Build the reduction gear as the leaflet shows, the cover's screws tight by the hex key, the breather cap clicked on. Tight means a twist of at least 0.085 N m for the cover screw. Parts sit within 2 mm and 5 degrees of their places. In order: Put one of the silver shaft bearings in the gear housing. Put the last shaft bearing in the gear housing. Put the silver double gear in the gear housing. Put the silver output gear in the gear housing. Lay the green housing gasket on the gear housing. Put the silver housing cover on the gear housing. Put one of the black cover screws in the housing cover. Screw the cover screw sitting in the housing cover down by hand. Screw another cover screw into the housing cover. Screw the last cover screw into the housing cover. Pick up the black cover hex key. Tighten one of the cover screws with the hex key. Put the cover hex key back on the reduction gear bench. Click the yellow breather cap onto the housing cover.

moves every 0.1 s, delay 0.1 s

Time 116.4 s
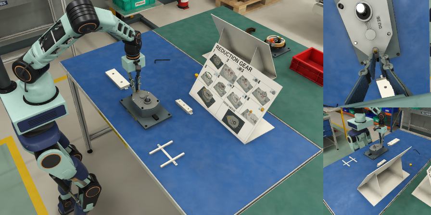C542 R463740557499600499417499444013e432617495

R488500515
R490499503
R500499488
R510500481
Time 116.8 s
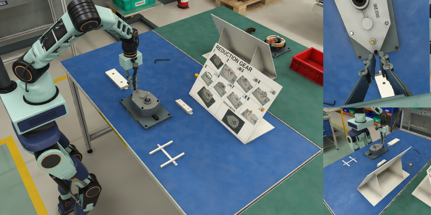C542 R460740560500600501418501443013e431616496

R514501483
R510501497
R500500513
R492500520
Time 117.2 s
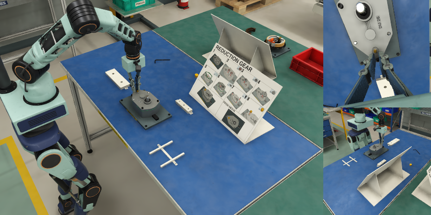C542 R463740557499600499417499444013e432617495

R491500515
R494500508
R498500501
hold
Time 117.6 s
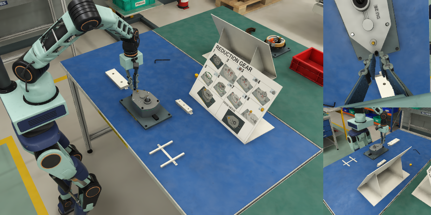C542 R460740561500600499417499444012e431616498

hold
hold
R500495501
R501490503499499499540
